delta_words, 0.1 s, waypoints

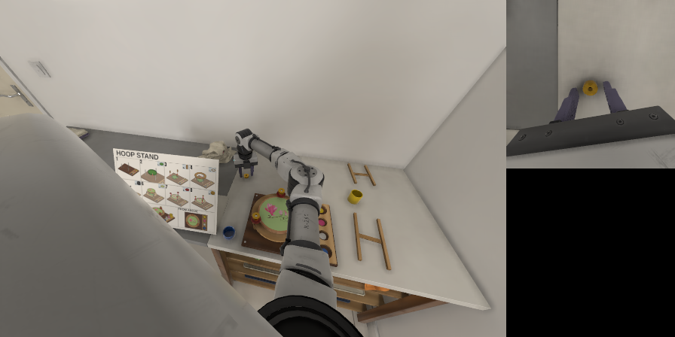R -35 621 629, 1 100 1, 98 -1 18, 46. Base. Camera 646, 0 68 73, 100 0 0

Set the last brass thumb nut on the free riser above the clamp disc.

R left 1 down 9 tipaway 0 B501500500
